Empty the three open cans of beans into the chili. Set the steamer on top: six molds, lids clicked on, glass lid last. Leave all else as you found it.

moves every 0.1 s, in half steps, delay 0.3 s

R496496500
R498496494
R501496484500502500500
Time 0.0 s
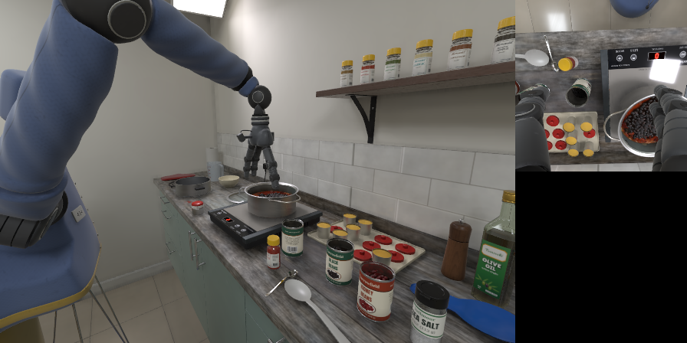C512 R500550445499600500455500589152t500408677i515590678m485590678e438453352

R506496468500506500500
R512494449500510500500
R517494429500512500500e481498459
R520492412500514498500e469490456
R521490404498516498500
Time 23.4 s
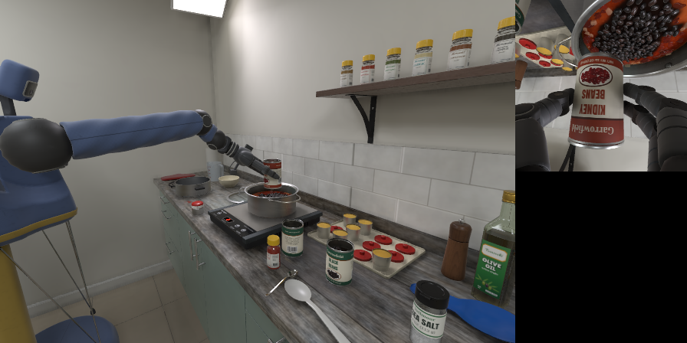C512 R510556486579557522472501596065t500452677i515540678m485539678e374510380

hold
hold
hold
hold
hold
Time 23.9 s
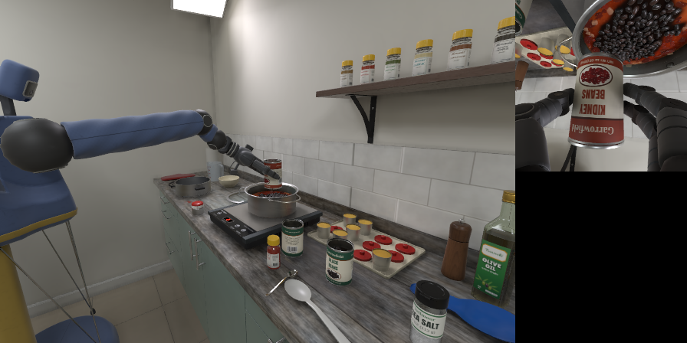C512 R510556486579557522473501596065t500452677i515540678m485539678e374510381

hold
hold
hold
hold
hold
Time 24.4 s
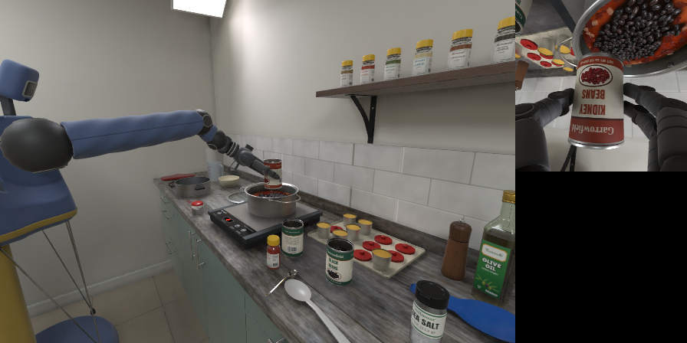C512 R510556486579557522473501596065t500452677i515540678m485539678e374510381

hold
hold
hold
hold
hold
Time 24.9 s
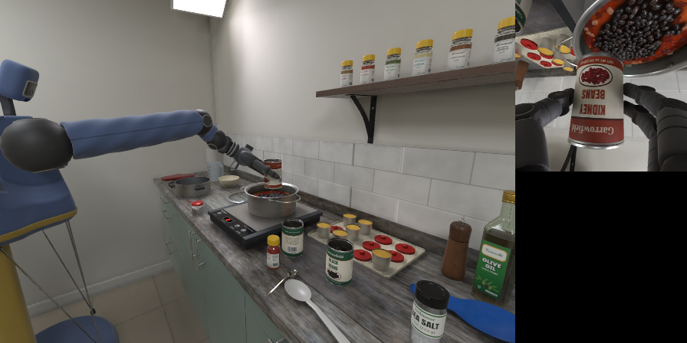C512 R510556486579557522473501596065t500452677i515540678m485539678e374510381

hold
hold
hold
hold
hold
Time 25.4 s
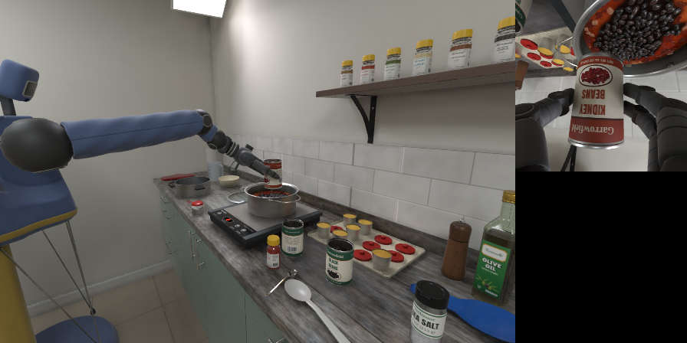C512 R510556486579557522473501596065t500452677i515540678m485539678e374510381

hold
hold
hold
hold
hold
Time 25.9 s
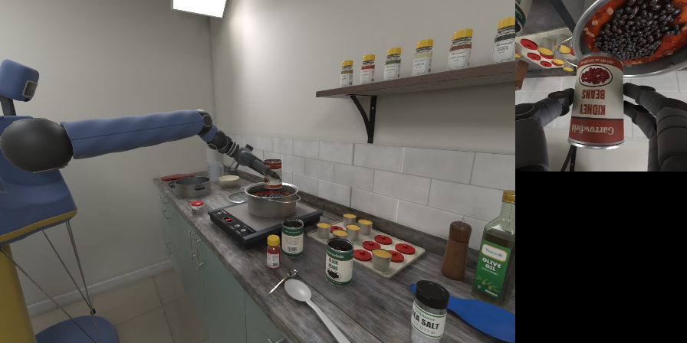C512 R510556486579557522473501596065t500452677i515540678m485539678e374510381

hold
hold
hold
hold
R496494498496496498500
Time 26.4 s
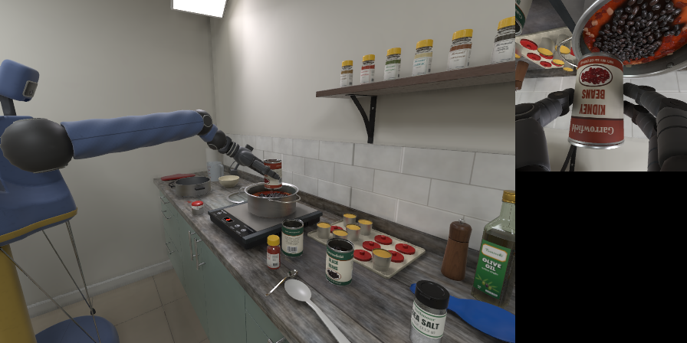C512 R510556486579557522473501596065t500452677i515540678m485539678e374510381

R498494496488490497500
R500494494480484495500
R502494494472478494500e504498504
R503496492461472493500
R505496492457468491500
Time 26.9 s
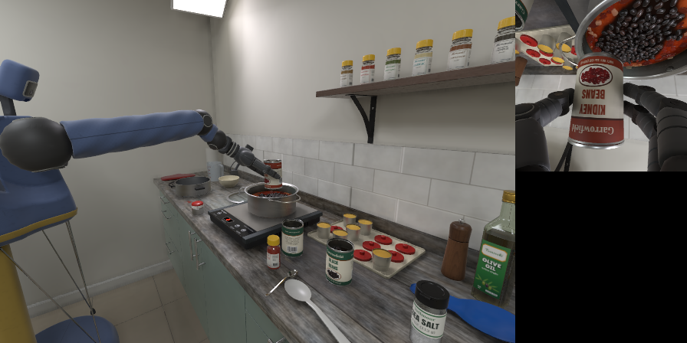C512 R511556486579558522469507595065t500452677i515540678m485539678e374509381

R507496491455466489500
R510492493455466489500
R514492495455466487500
R516492497455466485500
R514496499455466485500
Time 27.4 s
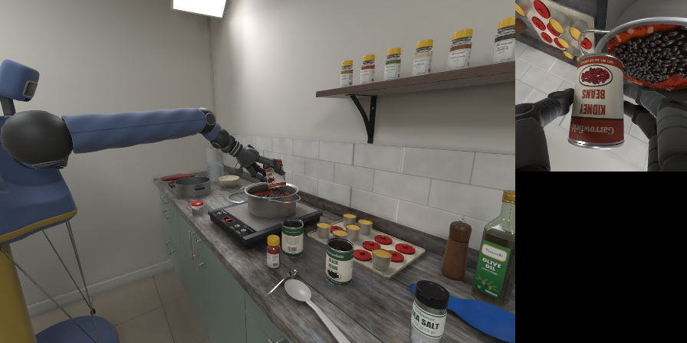C512 R513557484577560522446541574065t500452677i515540678m485540678e374506381

R514494503457466483500
R512492505459468481500e507494508
R511494507456468479500e507494508
R509496509456468477500
R507496514460470473500
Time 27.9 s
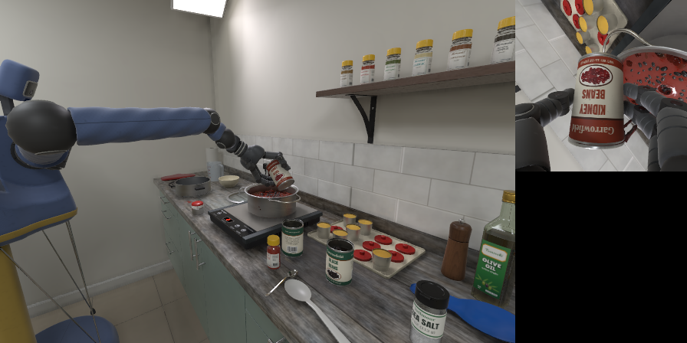C512 R518556484578559522437571531064t500452677i515540678m485540678e376501384

R503494516460472471500
R501494516460474467500
R495496516462474467500
R491498517461476465500
R489494519459478463500e500488504
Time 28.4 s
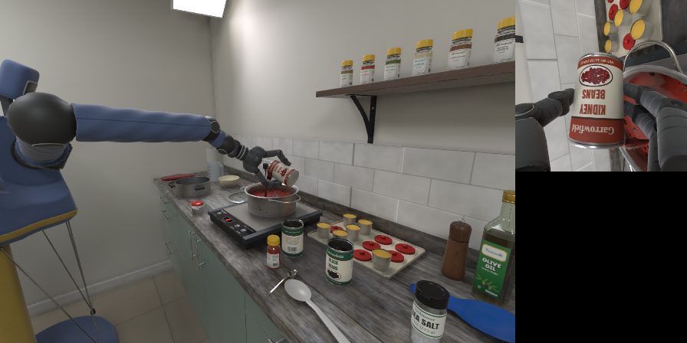C512 R521556487584550522453587483064t500452677i515540678m485540678e376497385

R485494519459482463500e505490508
R483492519459484463500e507490510
R479490520457486463500
R477488520457488463500
R477488520457490463500
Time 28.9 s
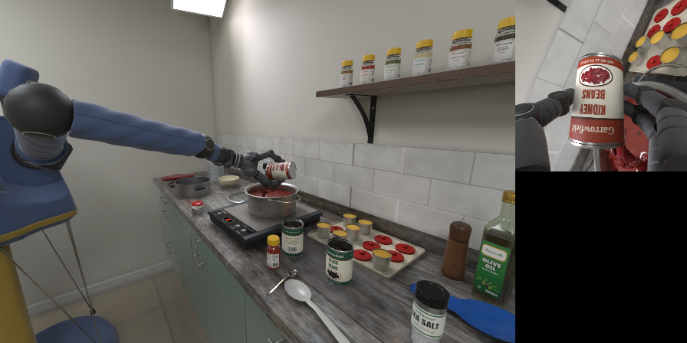C512 R520556493592530525488582444064t500452676i515540678m485540678e375492386

R475490518455492463500
R475488516455494463500
R477488514461496465500e528506526
R479490512468498470500e528514524
R483494509476498478500e523514518
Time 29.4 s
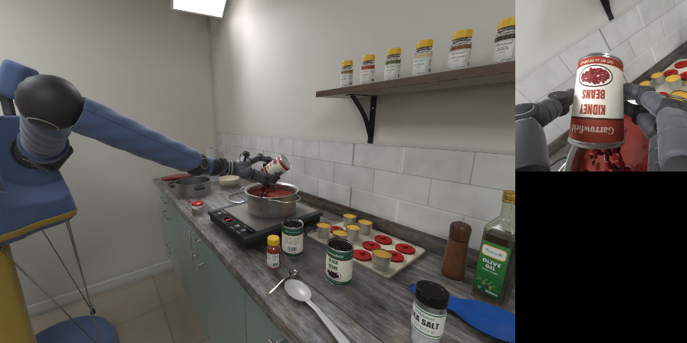C512 R515553498596510526517552416064t500452676i515540678m485540678e378487390

R488490505485498485500
R492458503493500492500
R496436500498500496500
R496480500
R496534500
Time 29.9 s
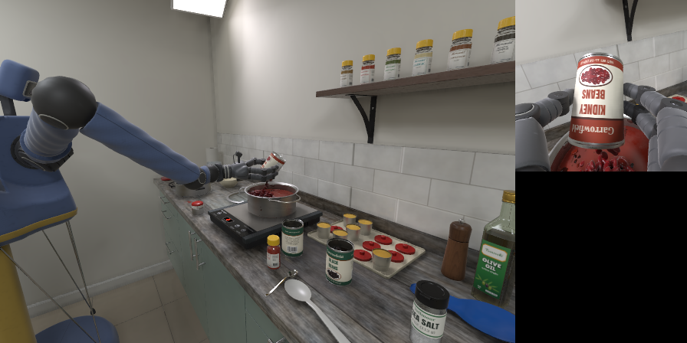C512 R511551500596497527527526407064t500452677i515540678m485540678e382487395

R500512500
R500462500e487494489
R494482498
R492530499
R498510500
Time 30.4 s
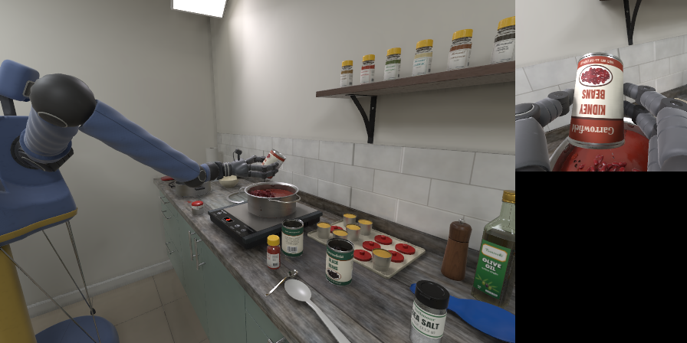C512 R512547500596496527527526407064t500452677i515540678m485540678e381485395

R502462500
R496484498
R492536501
R498546500
R502520500
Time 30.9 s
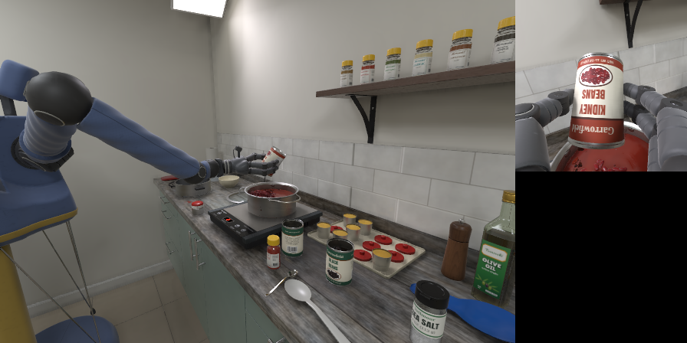C512 R511545500596496527527526407064t500452677i515540678m485540678e380484394

hold
hold
hold
R496496500
hold
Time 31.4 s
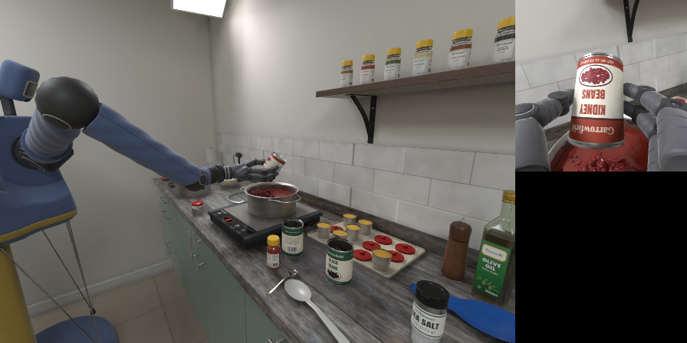C512 R511552500596496527527526407064t500452677i515540678m485540678e383487396

R496498500
R496498500
hold
hold
hold
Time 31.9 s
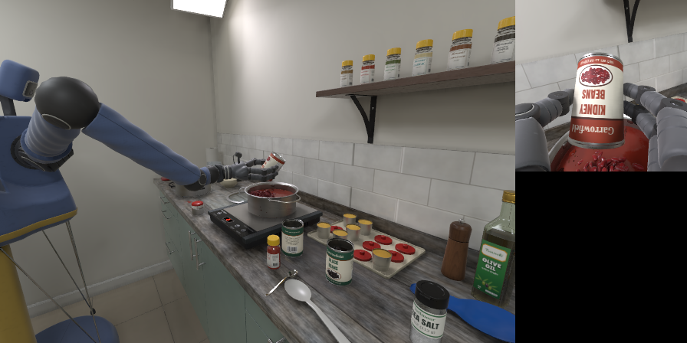C512 R511552500596496527527526407064t500452677i515540678m485540678e383487396

hold
hold
hold
R502496496509500507500e495506492
R507498491519502517500
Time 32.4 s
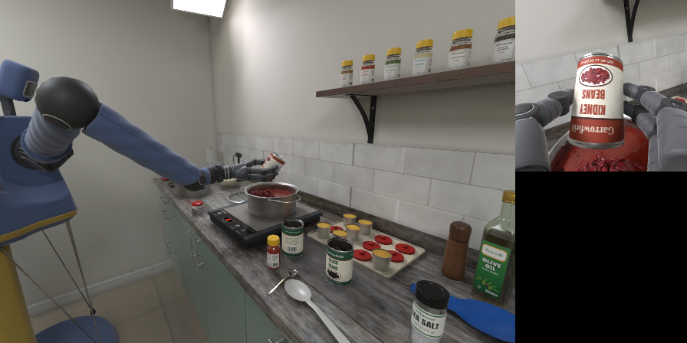C512 R511552500596496527527526407064t500452677i515540678m485540678e383487396

R513500485534504528500
R519502483545504537500
R521504478551506541500
R520504477553510544500e482520475
R520504475553512546500e486528477
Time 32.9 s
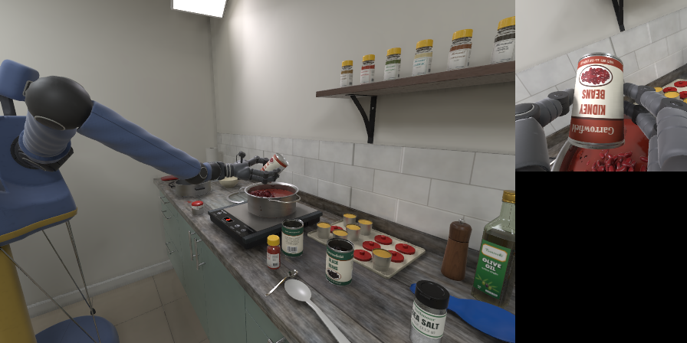C512 R514553498597505526520546413064t500452677i515540678m485540678e380487393

R516502475556516548500e491532481
R512500473558522550500
R508498471562528552500
R502496470564534552500
R494496472566538549500
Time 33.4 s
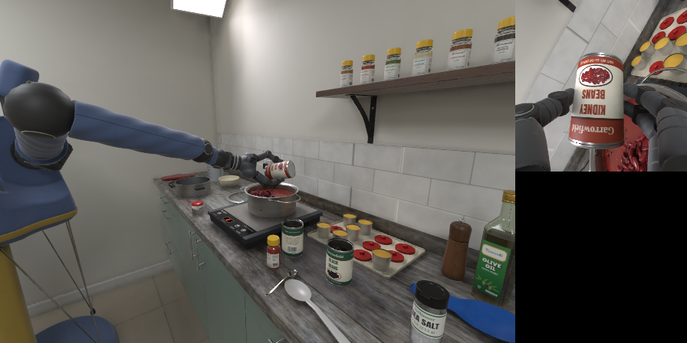C512 R520556492592531524486584447064t500452676i515540678m485540678e375492386

R488494477570544547500e512540499
R481494481573550543500
R475496490575554535500
R472496494574554529500
R477496490568552525500
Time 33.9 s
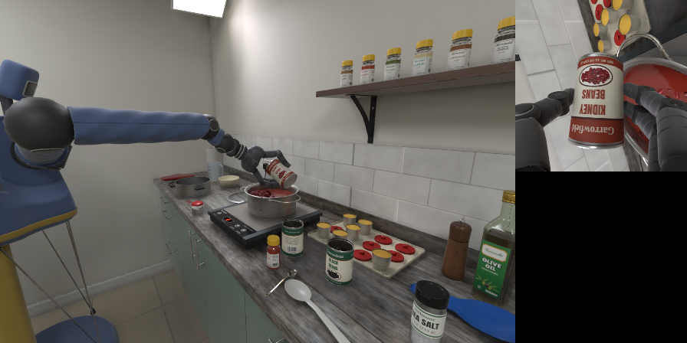C512 R519556485580555522441580515064t500452677i515540678m485540678e375499384

R486496479562546520500
R505498458547536513500e487522485
R522496436533524510500e485522483
R538496417521514507500
R550496406510508503500
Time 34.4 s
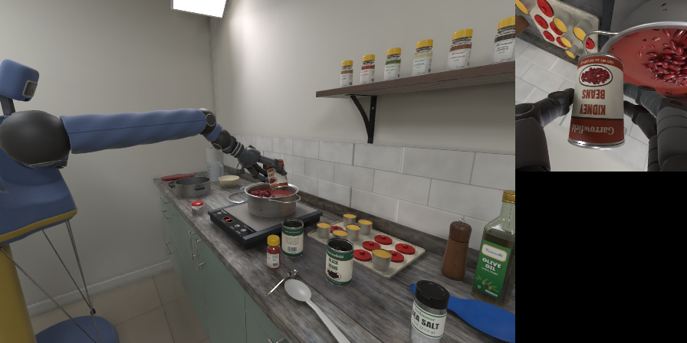C512 R514557481577559522450536579064t500452677i515540678m485540678e374506381

R551498398506506502500
R551496398506504500500
R551498398506504500500e494510494
R551502398508504499500e500516498
R547504398508506499500e502514500
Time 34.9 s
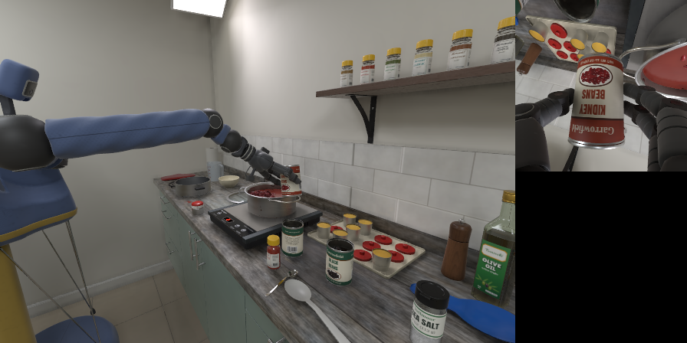C512 R526557458577560523458521588064t500452677i515540678m485540678e369508377

R543510397506506502500e508508505
R541512397506506502500e515514509
R541514397506506502500
R539516397506506500500
R539516397506504500500
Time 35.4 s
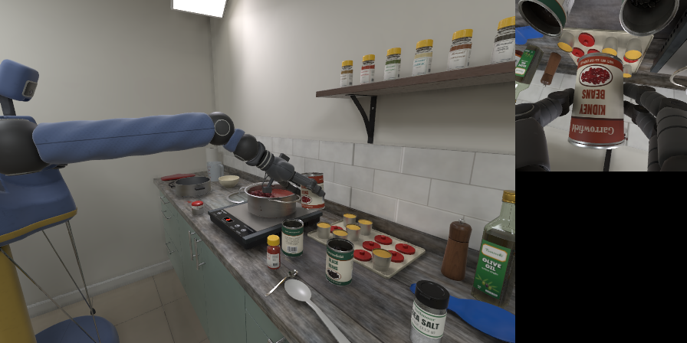C512 R540559430577559524461514591064t500452677i515540678m485540678e367510375

R539516397506504500500
R541514397506506502500
R541516397506506502500
R539518399506506500500
R535520403506506500500
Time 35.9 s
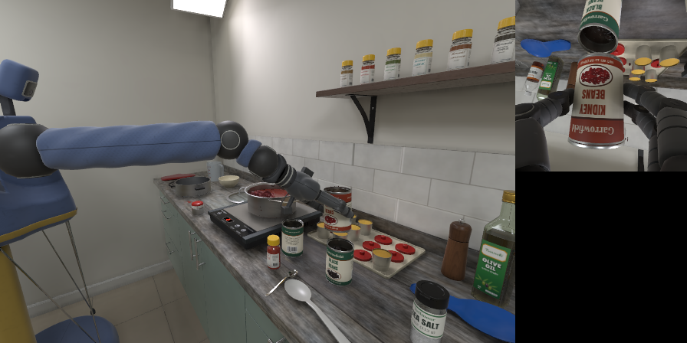C512 R551564402577558525464508593064t500452677i515540678m485540678e371512378

R532524410506506502500
R525542430504506502500
R517560451502506500500
R506578474
R495590490e522554525
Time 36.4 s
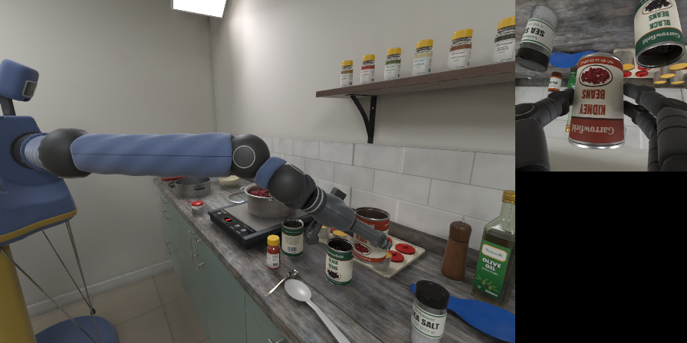C512 R561571376577558526467501595064t500452677i515540678m485540678e384515390

R490588503e513546515
R486580505e515544517
R488562507
R490546507
R490528505
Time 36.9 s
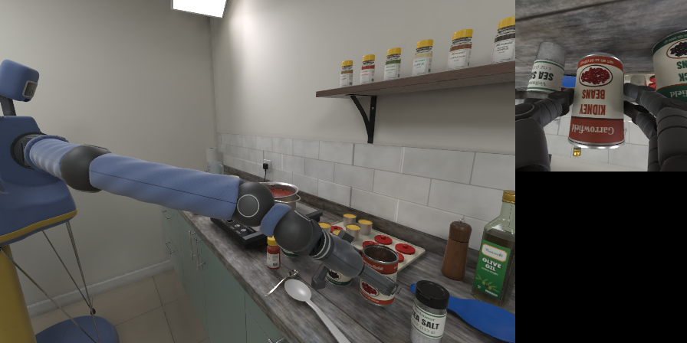C512 R563593370578557525469500595064t500452677i515540678m485540678e390526395

R490514505
R488506503
hold
hold
hold
